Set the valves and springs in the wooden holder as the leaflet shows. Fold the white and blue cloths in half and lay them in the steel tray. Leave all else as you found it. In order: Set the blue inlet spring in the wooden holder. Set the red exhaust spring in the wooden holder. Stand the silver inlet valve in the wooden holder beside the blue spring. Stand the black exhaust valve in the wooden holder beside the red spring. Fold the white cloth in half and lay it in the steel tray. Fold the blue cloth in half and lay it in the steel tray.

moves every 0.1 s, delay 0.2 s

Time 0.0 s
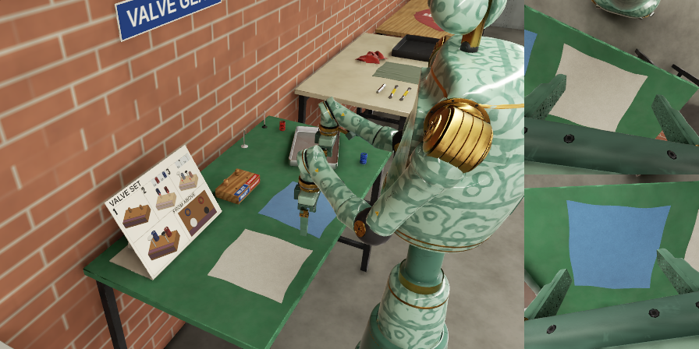C533 R560735629500600500467500405110e614688581 L533731539500600500468500405110e564683473

hold
R500499501
R501499505502498500500
R501498512506496499500
R501496520510494498500
R501494528513491498500
R501490535516489497500
R500485543520486495500
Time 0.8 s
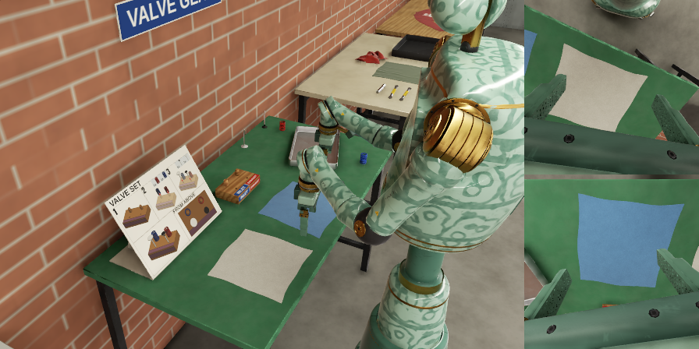C533 R560734636502599511475511404110e614687583 L533732539500600500468500405110e564683473

R499480549523484493500
R497473553526481492500
R494464557530479490500e501496512
R491454558532477487500e500495512
R486444556535476484500e500494515
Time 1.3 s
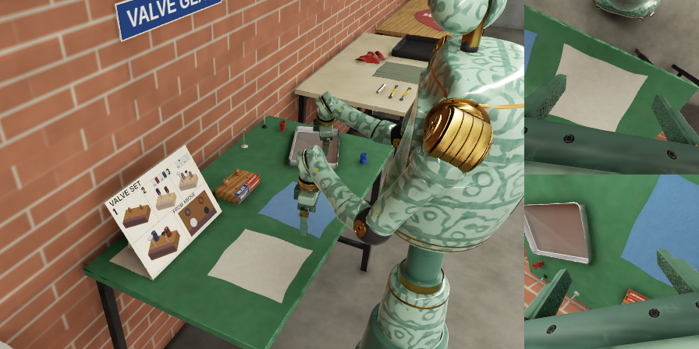C533 R560723662505585552508551415110e614685590 L533732539500600500468500405110e564683473

R481436552537474481500e502494517
R475429545539473478500e503493518
R469423536541473475500e503491519
R463421523542473472500e503490519
R458423510544474469500e503490519
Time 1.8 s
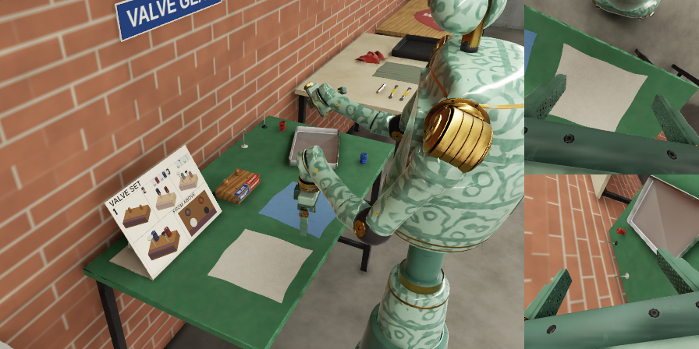C533 R550689691491534594563575478110e614681600 L533732539500600500468500405110e564683473

R454429497545475467500e504489520
R451438484546475465500e505488521
R450451474547476463500e505487520
R452466466547478461500e505486520
R456483461547479460500e506485520
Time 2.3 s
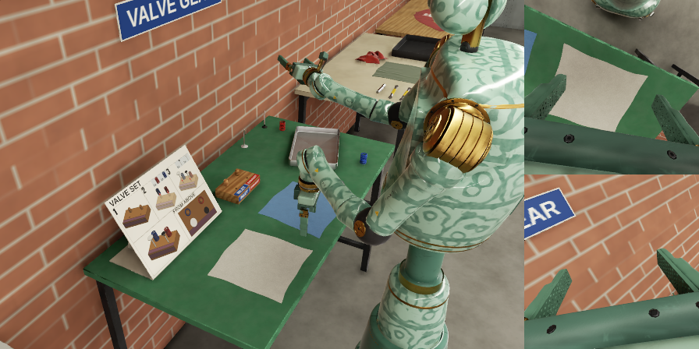C533 R525652692448477582584505554110e616674611 L533732539500600500468500405110e564683473

R462500461546480460500e506484519
R470514463545480461500e506483519
R480524465543480462500e506483518
R490534471539481461500e507482518
R500539478535481462500e507479519
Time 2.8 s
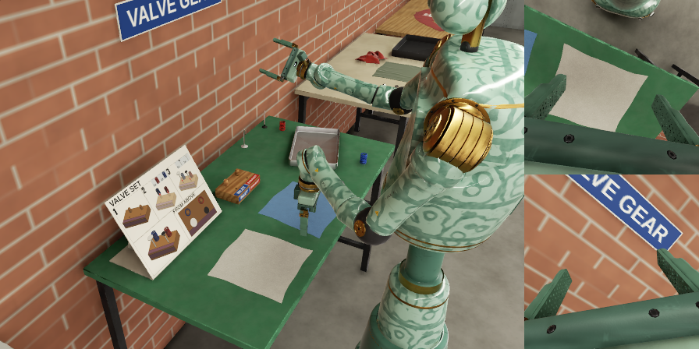C533 R504650673407486533527411537110e619665621 L533732539500600500468500405110e564683473

R510543488531483463500e507478518
R521543498529485463500e507478517
R529540507526488464500e507479515
R536535515524490466500e507480514
R540529521522492468500e507481512
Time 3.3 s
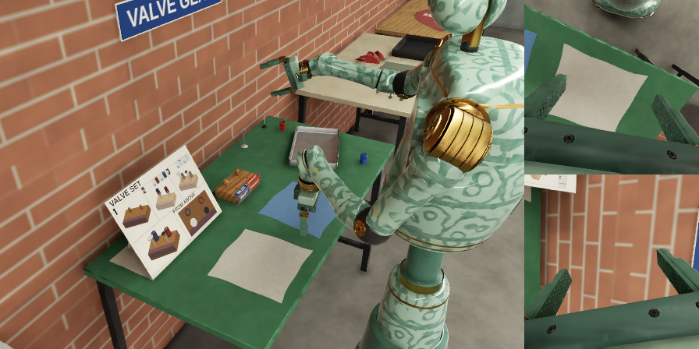C533 R510674666413549512450418472110e623654630 L533732539500600500468500405110e564683473

R542523524520494470500e506482510
R542516525517496473500e506484508
R540510525515497476500
R536506523513498479500
R531502520511499482500
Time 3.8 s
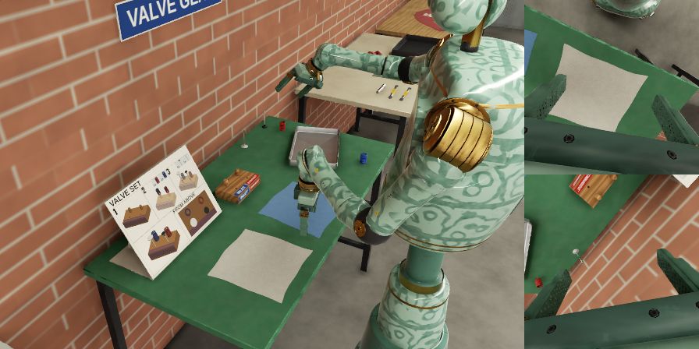C533 R532686679448581528423470444110e627645636 L533732539500600500468500405110e564683473

R525500517509500485500
R520499513507500489500
R513498508504500493500
R507499503502500496500
hold
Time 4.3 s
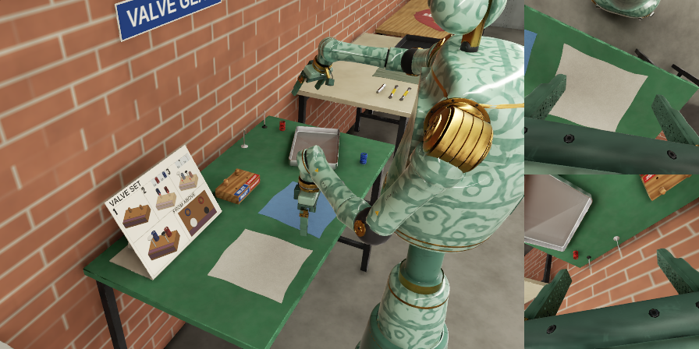C533 R546686687469587540419499441110e629641637 L533732539500600500468500405110e564683473

hold
hold
hold
L497494502500502500460
L492487506500505500460
L486478512500508500460
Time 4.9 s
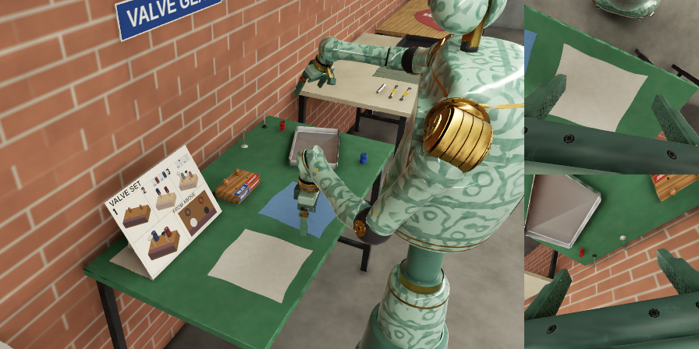C533 R546686687471587540419500441110e629641638 L532731539500600500466500406109e563683473

L481471516500510500477
L479468517500511500500
L479468517500512500500
L484475513500509500500e480482513
L490484508500505500500e481485505
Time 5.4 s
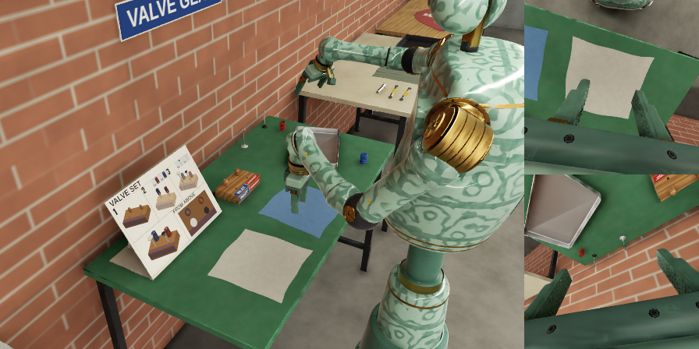C533 R546686687471587540419500441110e629641638 L523716548500600500449500414055e555674484

L495492503500503500500e489492501
L499497500500501500500e496498500
hold
hold
R500499500
